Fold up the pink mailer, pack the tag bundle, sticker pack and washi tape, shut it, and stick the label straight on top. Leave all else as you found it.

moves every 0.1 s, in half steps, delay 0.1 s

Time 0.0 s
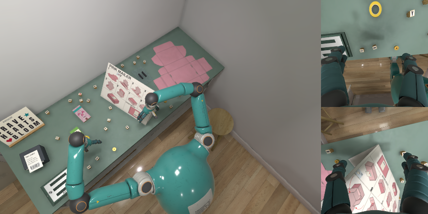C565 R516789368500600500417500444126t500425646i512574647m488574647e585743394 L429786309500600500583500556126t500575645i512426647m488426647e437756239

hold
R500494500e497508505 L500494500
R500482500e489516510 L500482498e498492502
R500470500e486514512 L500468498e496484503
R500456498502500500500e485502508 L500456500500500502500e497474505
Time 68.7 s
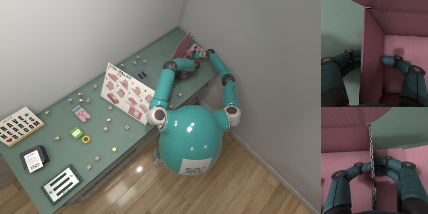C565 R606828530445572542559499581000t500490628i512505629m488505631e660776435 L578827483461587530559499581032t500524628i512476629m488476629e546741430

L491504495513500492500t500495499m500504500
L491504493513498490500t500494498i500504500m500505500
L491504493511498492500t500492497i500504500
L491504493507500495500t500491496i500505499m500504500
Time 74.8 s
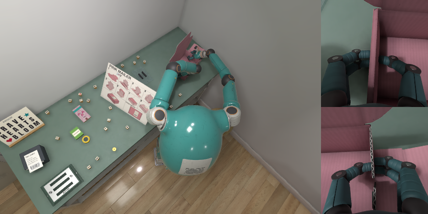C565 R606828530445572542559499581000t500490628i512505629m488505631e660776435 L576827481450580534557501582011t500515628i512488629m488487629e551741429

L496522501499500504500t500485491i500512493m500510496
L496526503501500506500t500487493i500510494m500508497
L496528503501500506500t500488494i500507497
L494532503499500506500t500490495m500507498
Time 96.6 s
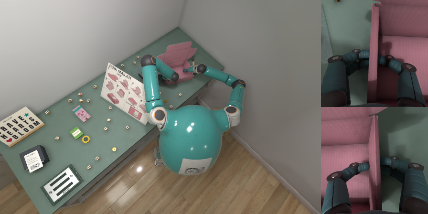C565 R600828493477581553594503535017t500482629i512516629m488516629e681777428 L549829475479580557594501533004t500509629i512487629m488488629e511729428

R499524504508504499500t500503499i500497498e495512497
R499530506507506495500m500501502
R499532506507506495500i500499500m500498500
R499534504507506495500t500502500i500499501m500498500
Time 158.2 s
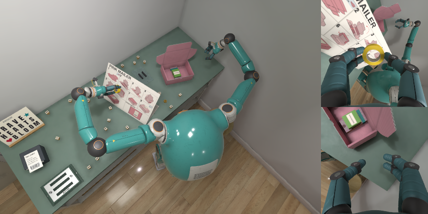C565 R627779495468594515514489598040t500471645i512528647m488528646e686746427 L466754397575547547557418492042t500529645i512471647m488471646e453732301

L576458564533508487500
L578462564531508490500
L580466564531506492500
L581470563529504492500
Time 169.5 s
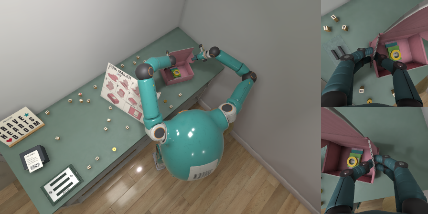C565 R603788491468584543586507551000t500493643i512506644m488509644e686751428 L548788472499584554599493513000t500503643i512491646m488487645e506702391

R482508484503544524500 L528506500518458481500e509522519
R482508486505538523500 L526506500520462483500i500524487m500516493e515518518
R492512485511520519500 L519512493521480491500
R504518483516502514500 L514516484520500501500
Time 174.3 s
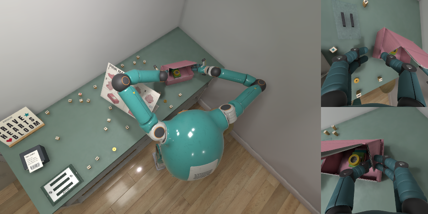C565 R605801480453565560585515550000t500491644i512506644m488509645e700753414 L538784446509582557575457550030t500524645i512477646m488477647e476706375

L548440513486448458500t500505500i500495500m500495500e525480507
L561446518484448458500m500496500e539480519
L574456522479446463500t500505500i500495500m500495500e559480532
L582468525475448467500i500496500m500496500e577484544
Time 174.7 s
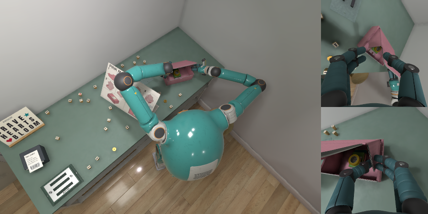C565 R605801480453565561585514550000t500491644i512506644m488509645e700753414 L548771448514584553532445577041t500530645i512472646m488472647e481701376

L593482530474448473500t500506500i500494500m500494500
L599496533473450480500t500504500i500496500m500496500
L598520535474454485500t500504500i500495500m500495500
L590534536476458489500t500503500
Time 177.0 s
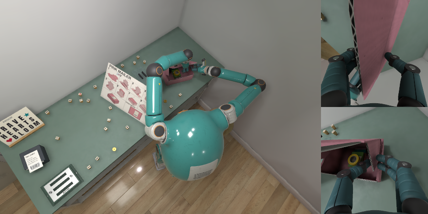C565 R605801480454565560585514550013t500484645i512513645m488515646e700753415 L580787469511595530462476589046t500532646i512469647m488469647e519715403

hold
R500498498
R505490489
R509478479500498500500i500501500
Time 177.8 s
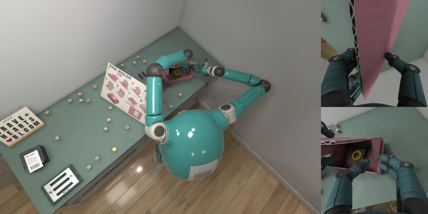C565 R609795474453568557584514552019t500481646i512518646m488517646e703746410 L580787469511595530462476589046t500532645i512469647m488469647e519715403

R570494523477500491500 L505508491498500502500
R564494527477498491500 L508516483496502503500t500504500i500496500m500496500
R537492547481492493500 L509524475494502503500t500505500i500495500m500495500
R503490568487484494500 L510532472491500505500t500505500i500495500m500495500
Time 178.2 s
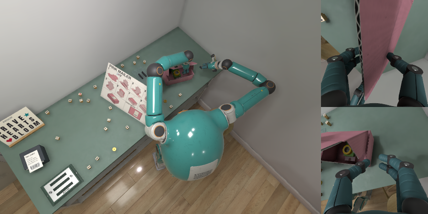C565 R623794480458579544585518550019t500481646i512518646m488517646e705740405 L581789466510595529463477590054t500538645i512466647m488466647e520715403

R476496572489480495500 L512538470485502508500t500508500i500492500m500492500
R461502568491478495500 L512540470481502509500t500505500i500495500m500495500
R453504565491478493500 L510540472475502508500t500512500i500489500m500489500
R448506564491480493500t500496500i500504500m500504500 L509538477468502504500t500507501i500495500m500495500
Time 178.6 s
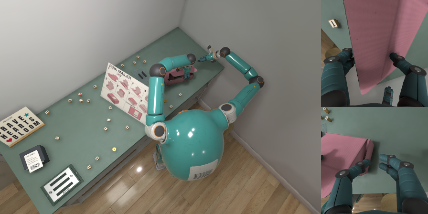C565 R617793494455584530577519561019t500481646i512518646m488517646e696750419 L584797459504598518465485592069t500545645i512459647m488459647e523718404

R443510558491480493500t500489500i500510500m500511500 L508538483468502502500t500511500i500492500m500492500
R438514549489480493500t500496500i500504500m500504500 L505536489470500500500t500510500
R433516527489478493500t500491500i500509500m500509500 L501530496473500498500
R428518508491478495500t500497500i500504500m500504500 L498524502479500497500t500504500i500501500m500501500
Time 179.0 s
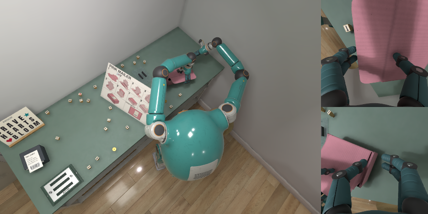C565 R604796505455588515567522571033t500474646i512524646m488524646e676756434 L585804455503600496466505594086t500554645i512451647m488451647e529727408

R426522492491480495500t500489500i500512500m500512500 L497516505t500501500m500501500
R429524482491480493500t500497500i500503500m500503500e434500521 L497508505496500499500t500494501i500503500m500504500
R430522477491480493500t500490500i500510500m500510500 L497504506t500493501i500501500m500502500
R430522477491482495500t500497500i500503500m500503500 L497504506t500484500i500507500m500508500
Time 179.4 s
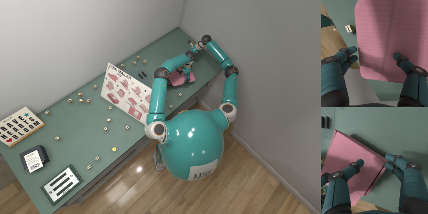C565 R588800502458591501555524580049t500467646i512532647m488532647e659757441 L585806456504599489466512593084t500553646i512452647m488453647e531733409

R432522477491482495500t500489500i500511500m500511500 L497504506t500475498i500515499m500516499
R438520478491482495500t500484500i500517500m500517500 L497506505t500473496i500518498m500518498
R451516485494486497500t500477500i500524500m500524500 L499504504t500470493i500524496m500523496
R466510491496490499500t500480500i500521500m500520500 L499502504t500511501i500495500m500494500
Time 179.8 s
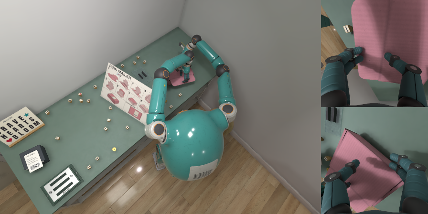C565 R574805497462592489545528585078t500452646i512547647m488547647e643759444 L584806457504599489466512593042t500527643i512468646m488469645e532734409

R483506494498496498500t500487499 L499500504m500488502
Lt500520503i500486502
R500500500500500500500 Lt500511501
Lt500507501
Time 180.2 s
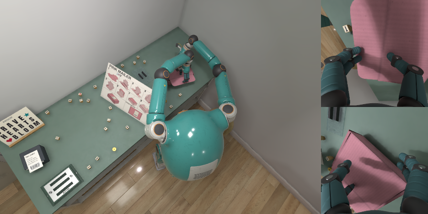C565 R570806495463592487542529586110t500436646i512563647m488562647e637759444 L584806457505599489466512593060t500539645i512461647m488461647e532735410

R500502500 Lt500501501i500501500m500501500
R502510498 L498504502t500495500i500504500m500504500
R505520495 L497504505t500488499i500509499m500509499
R505524491500500498500 L497504506t500479495i500515497m500515497
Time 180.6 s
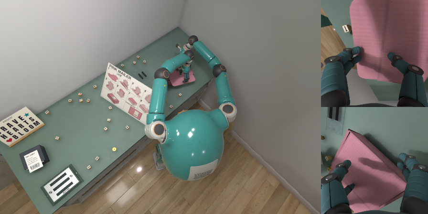C565 R571808495463592487542529586111t500435645i512563647m488563647e638760444 L584806458505599489466512593059t500538645i512462647m488463647e532735410

R505524489 L499504504t500476494i500518497m500518497
R503518490 L499502504t500504502i500499501m500499501
R505512489500498500500 L497500506t500510504i500496502m500495502
R505510489 L497500506
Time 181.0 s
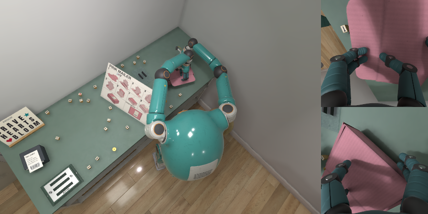C565 R572812493464592487542529586111t500435645i512563647m488563647e641763444 L584807459505599489466512593033t500524644i512474646m488474646e533736410

R505508491 Lt500506501
R503506495 L499498504t500505501
Rm500501500 L500494500t500498501i500504500m500504500
R500502498 L508488483t500489500i500512500m500512500
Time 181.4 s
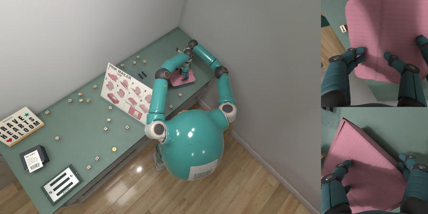C565 R572813491464592487541529586111t500435645i512563647m488563647e643764443 L583806460505599489466512593043t500531645i512471646m488470647e533736410

L518482467t500488500m500512500
L525488460498500500500t500487500i500512500m500512500
Rm500499500 L528500456496500499500t500494500i500505500m500505500e499480494
L528506456496500499500t500492497i500506498m500506498
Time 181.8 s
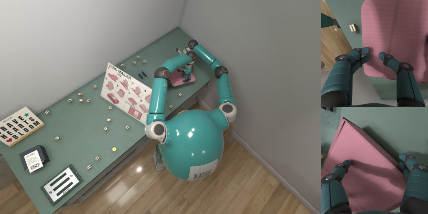C565 R572813491464592487541529586112t500435645i512563647m488564647e643764443 L588804452505599488466513593016t500517646i512483647m488483647e532732409

L526506458t500497500i500503500m500503500
L525510462498500498500t500497500i500504500m500504500
L520516467i500503501m500503501
L511526478t500495498i500503499m500504499
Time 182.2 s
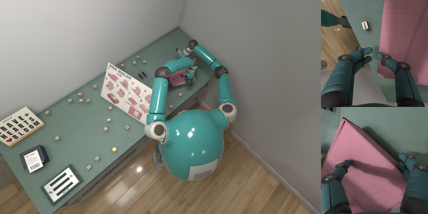C565 R572813491464592486541529586112t500435645i512563647m488564646e643764443 L593806444505599486466515593008t500512645i512488646m488487646e532729408

Rm500498500 L505532489t500484493i500512495m500512495
L501532496498500500500t500477487i500518491m500518491
L500526500t500501501i500501500m500501500
L501524504t500511505i500495503m500495503
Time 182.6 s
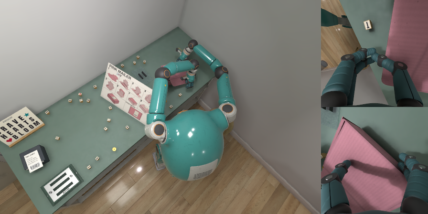C565 R572813491464592486541529586112t500435645i512563647m488564646e643764443 L594812441505599485466516593000t500501640i512496643m488496643e532731409

L499524504502500500500t500513506
L497524506506500501500t500512505
L495522509510500503500t500511504
L495520511513500504500t500511504
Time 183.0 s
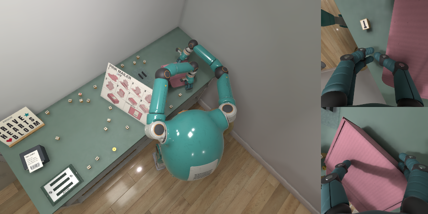C565 R572813491464592486541529586112t500435645i512563647m488564646e643764443 L594817442505599488466513593000t500507644i512491646m488491646e533734409

Rm500497501 L496520513515500506500t500511504
L494518513517500508500t500511503
R502500500 L494516513521500509500t500511503
R502500502498502502500 L496514513525498509500
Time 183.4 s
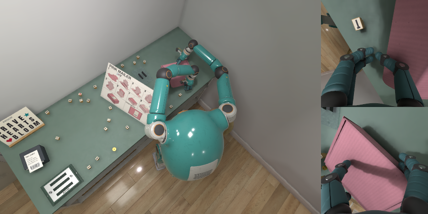C565 R572813491464592486541529587112t500435645i512563647m488566646e643764443 L594821443500600499466501594003t500511646i512491646m488491646e535732409

R502498500497504505500m500494502 L496512513525498509500
R502498500497504506500 L495506511523500509500
R502498500495502507500m500493502 L495500511525500509500
R502498500495502509500m500492502 L495496511525500509500
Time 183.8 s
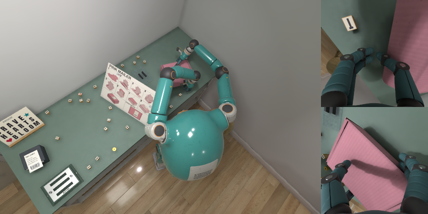C565 R572813492460591486541531586113t500435645i512563647m488566646e644764443 L593824445494598517466481592004t500512646i512491646m488491646e540727406

R502498500495504509500m500491502 L495496511526500511500e543464474
R502500500495504507500 L497496510526500511500t500508502e547470473
R502500500495502507500m500490502 L497492510525500509500
R502498500493504509500m500489502 L495486511523500509500
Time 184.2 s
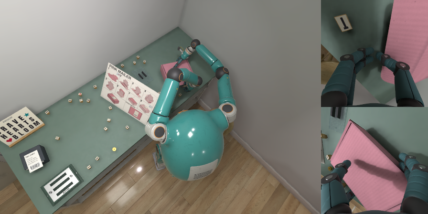C565 R573812492455588484540536585113t500435645i512563647m488567646e645765443 L593824446487593535468462587004t500511645i512491646m488491646e549720401

R502498502491506511500 L496476513521500507500e524482483
R504498501489506512500m500488502 L496472515521498507500e507488491
R504500499489506512500m500487503 L494472517521500507500e499492496
R502500500489508512500m500486503 L495474521519500507500e498496498
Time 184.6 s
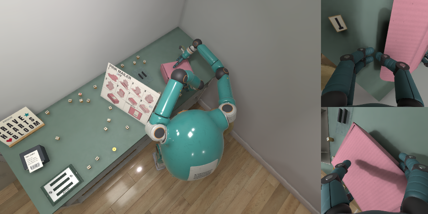C565 R573811493448583481538543582113t500435645i512564647m488567646e645766443 L592819447482585549470448580002t500510644i512491646m488491646e554716398

R502500500489508510500 L493476523515500506500t500511504e496498501
R502500500489508510500m500486503 L493478523513500504500e494500503
R502500500489508510500m500486502 L493478523510500503500e493502505
R500502500489508508500 L493482523506500503500e487502506
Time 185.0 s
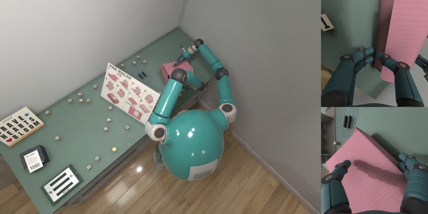C565 R573810494442579479538549578112t500435645i512564647m488565646e646768442 L591815451479579558473439574005t500513646i512491646m488491646e553716397

R498500498491508505500m500486502 L491486523e483504508
R498498498493506505500 L491486523t500506502e483500506
R498498498493506505500 L491486523e486498504
R498500498492504503500 L493490523t500504501e488500504
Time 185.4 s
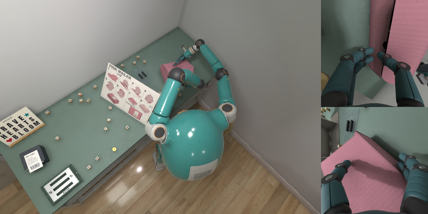C565 R573809495438576478540554574111t500435645i512564647m488562647e646768442 L589812455478578559474437573007t500515647i512491646m488491646e551716399

R497500496494504503500m500489502 L493492521t500503500e489504506
R496498499m500490502 L491494521t500502500e491504505
R498498498496502503500 L493494521t500501500
Rm500492502 L494494515t500501501
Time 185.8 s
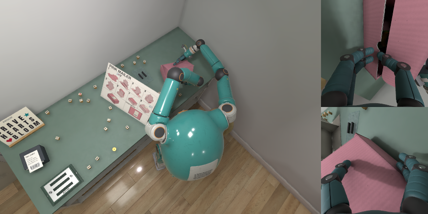C565 R573809495437574477541556572110t500435645i512564647m488560647e646769442 L588811459478578559474437573006t500514646i512491646m488491646e549717400

Rm500493502
Rm500494501 Lt500502501
Rm500495501
Rm500496501
L499498506
Rm500497500 L497498508t500503501
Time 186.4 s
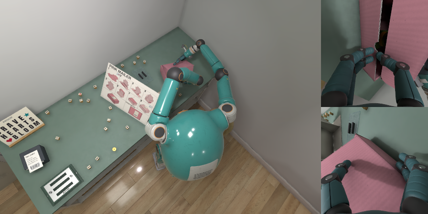C565 R573809495437574477540557571109t500435645i512564647m488560648e646769442 L587810460478578559474437573004t500511646i512491646m488491646e548717400

R497502496502500498500m500497500 L497498510
R497502494504500497500m500498500 L497498510t500503501
R499504494507498495500 L497498508
R501506494509494493500m500498501
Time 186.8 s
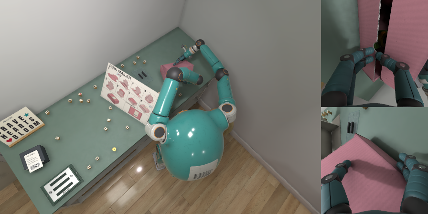C565 R573809494437575478541556572110t500435645i512564647m488562647e647769442 L587810461478578559473437573003t500510645i512491646m488491646e548718401

R499506492509492491500
R499508492509492489500t500502501m500499500
R497510492511492488500m500499500e504488501
R497510492511494488500m500500499 L498496502t500505502
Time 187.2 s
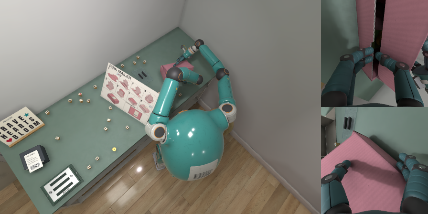C565 R573810493443579479540549577111t500435645i512564647m488561648e647768442 L587811461478578559474437573004t500510645i512490646m488489647e548718401

R495510497508496487500 L503492490
R496510499508496487500m500501500 L505482479498498498500
R496508499509496489500t500502501m500502500 L499460480487500496500
R495508497507498489500t500503501 L488440488477502491500
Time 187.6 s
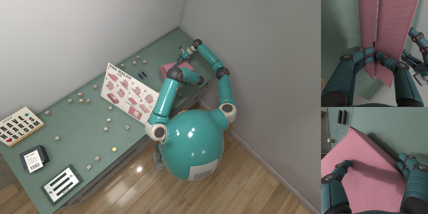C565 R573811493449584482541542581111t500434645i512564647m488561647e646766443 L588809459479579558473438574004t500511646i512490646m488490647e547716400

R495510497505498491500 L481428497470502488500t500499499
Rt500504501m500501500 L477432509470502490500t500497499
L473460538481502493500t500497499
Rt500504501 L473492564
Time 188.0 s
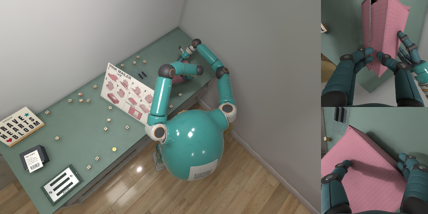C565 R573811493453586482541539582112t500434645i512564647m488563647e645765443 L584795457485590542470456585006t500513646i512490646m488490647e534711400

Rt500504501 L477516566498500500500
R498508500t500505501 L481526553
R495500511 L491536523
R497490521 L500544498
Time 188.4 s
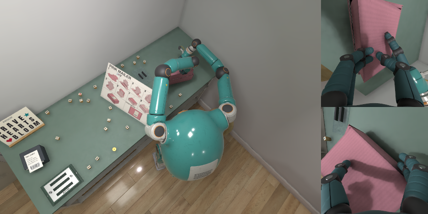C565 R573811493453586482541539582112t500434645i512564647m488563647e645765443 L579797470487592538470460587005t500512646i512490646m488490647e531719404

R510466527t500501500 L505546489i500499500
R524448527t500498500 L505540491
R527450522 L503532494i500498501m500498501
R522464515 L501526496
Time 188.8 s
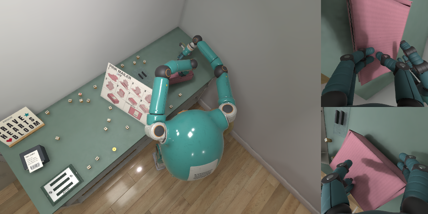C565 R575805498454587483541538583109t500438646i512564647m488563647e641760444 L580805470487591538470460586003t500512646i512492645m488492646e532723406

R511480509 L501524496i500496502m500496502e508504501
L501522496m500495502
R500500500
L502512498i500495503m500494503
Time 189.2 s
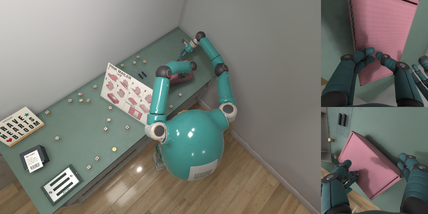C565 R578799500454587484541537583110t500436646i512564647m488563647e640757444 L580809469487591539470459586002t500512646i512493645m488493645e533724406

Li500494503m500494503
Lm500493503
Li500493503
L500510498m500493503
L500512498m500492503
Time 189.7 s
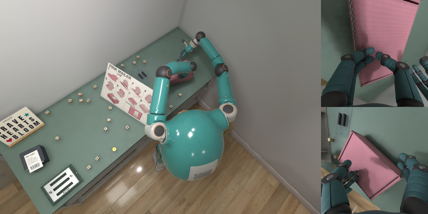C565 R578800500454587484541537583110t500436646i512564647m488563647e640757444 L580809469487591539470459586003t500512646i512492646m488492646e533724406

L502512498i500493502
L502512498m500492502
Li500492502
L500512498
Li500491503m500491503
hold
R502500502t500504500i500497500m500497500 L502508498m500490504
R511498505502500500500t500512500i500489500m500489500 L502490498i500490504
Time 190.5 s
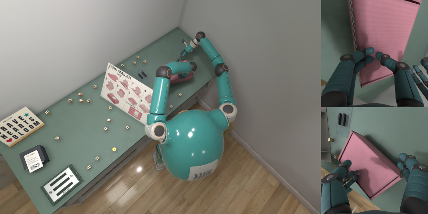C565 R578800500454587484541537583110t500436646i512564647m488563647e640757444 L580810469487591539470459586003t500512646i512491646m488491646e533724406

R525496507504500501500 L497466496500502500500
R544492508508502501500t500508499i500489499m500489499 L483438496508508497500i500495502
R558490510510502501500t500504500i500489500m500489500 L467420494515516492500i500504498m500504498
R566492511512500502500t500503500i500488500m500488500 L444420492517520492500i500507498m500507498
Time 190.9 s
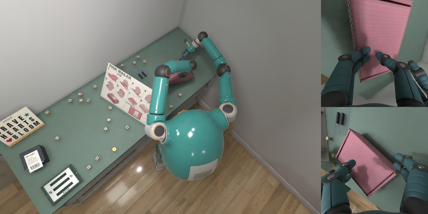C565 R584799501454588487542535584088t500447646i512553647m488552647e646757443 L578803469489591541472457586012t500512646i512483649m488482649e530719404

R568494513512500502500t500505500i500488500m500488500 L428424492515520492500t500504500i500502498m500503498
R566494513512502500500t500507500i500488500m500488500 L420428493513518494500t500512500i500492499m500492499
R562494512510502501500t500509500i500488500m500488500e551492487 L414430492513516494500e399460443
R548496510508500501500t500509500i500488500m500488500 L412434490513514494500
